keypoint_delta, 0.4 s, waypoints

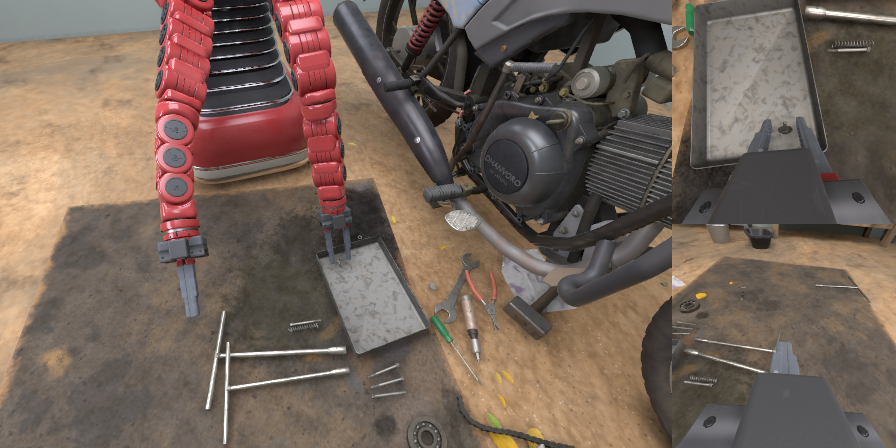R -248 590 270, 22 53 -82, -97 0 -25, 0. L 43 746 507, 16 86 -49, -95 0 -31, 36. Camera 794, 3 77 64, 100 -4 0

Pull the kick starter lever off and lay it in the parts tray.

R499444500505500501496500499 L499435500
